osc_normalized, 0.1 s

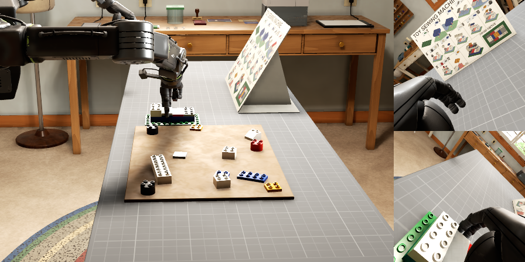R 536 32 36, 0 0 -100, 26 96 0, 59, tips 13 4 105, 20 75 105, 6 75 105, -9 36 47, -18 35 43. L 483 340 202, 0 0 -100, -100 1 0, 44, tips 13 -11 104, 20 -67 105, 5 -67 105, -9 -34 55, -18 -32 50. Base. Camera 75 -1644 565, 30 90 -32, 95 -31 0

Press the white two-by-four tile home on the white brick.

[0.000, 0.000, -0.008, 0.000, 0.000, 0.000, -0.09, 0.000, 0.000, 0.000, 0.000, 0.000, 0.000, 0.000, 0.000, 0.000, 0.000, 0.000, 0.000, 0.000, 0.000, 0.000, 0.000, 0.000, 0.000, 0.000, 0.000, 0.000, -0.09, 0.000, 0.000, 0.000, 0.000, 0.000, 0.000, 0.000, 0.000, 0.000, 0.000, 0.000, 0.000, 0.000, 0.000, 0.000, 0.000, 0.000, 0.000]
